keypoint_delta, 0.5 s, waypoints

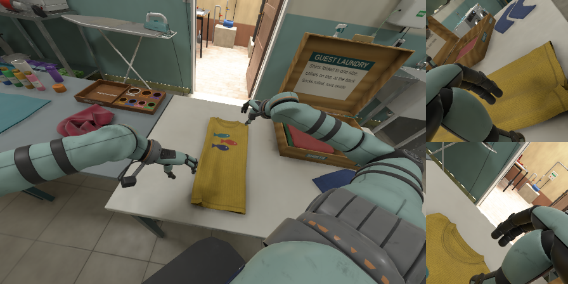R 174 366 472, -18 96 22, -11 -24 96, 50, tips 12 8 105, 18 71 105, 3 71 105. L -52 411 220, 21 98 -3, -94 19 -29, 50, tips 13 -8 105, 18 -70 105, 4 -71 106. Base. Head -34 40. Camera 1313, 8 75 66, 99 -10 0

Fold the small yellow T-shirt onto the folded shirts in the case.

R503519473548494450537528443i500500500m500499500 L500500500504499501496501499t500500500i500499500m500500500 B500500500 E503501
